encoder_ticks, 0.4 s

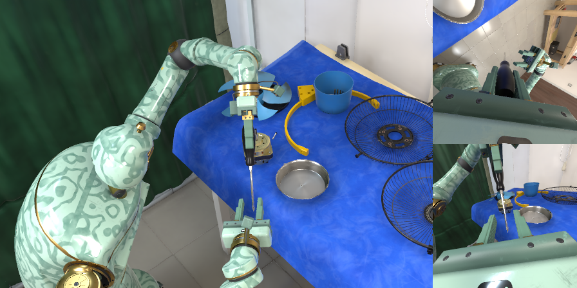R joints 117 43 -78 113 -39 30 -70, 571 29 154, -2 100 -7, 99 3 11, 36. L joints -7 124 68 101 -56 87 26, 559 172 223, 7 -68 -73, 8 -73 68, 29. Torso joints 7. Camera 741 -851 1253, -18 69 -70, 98 14 -12
3381,2541,1165,3337,1607,2384,1253,36,1971,3460,2824,3198,1408,3033,2339,29,7

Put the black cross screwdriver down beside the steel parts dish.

3386,2491,1140,3326,1594,2336,1280,36,1891,3421,2856,3276,1446,2887,2385,0,8
